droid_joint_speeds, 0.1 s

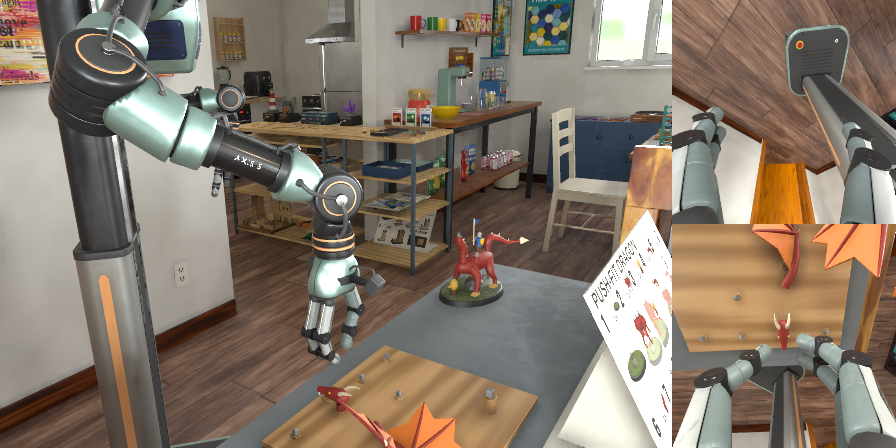R joints -29 56 95 54 -64 145, 281 -512 916, 0 0 -100, -77 -64 0, 27, tips 0 -23 146, 12 21 146, -12 21 146. L joints -44 9 141 9 -110 89, 130 246 1008, -23 -1 -97, -15 -99 4, 126, tips 0 75 145, 12 -74 147, -12 -74 147. Torso joints 928. Base. Camera 133 -1216 1323, 20 94 -29, 97 -22 -3

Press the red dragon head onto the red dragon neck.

[-0.05, 0.04, -0.02, 0.06, 0.07, -0.02, 0.79, 0.000, 0.000, 0.000, 0.000, 0.000, 0.000, 0.000, 0.000, 0.000, -0.04, -0.12, 0.04, -0.13, 0.00, -0.10, 0.00, 0.000, 0.000, 0.000, 0.000, 0.000, 0.000, 0.000, 0.000, 0.000, 0.000, 0.005, 0.005, 0.00]
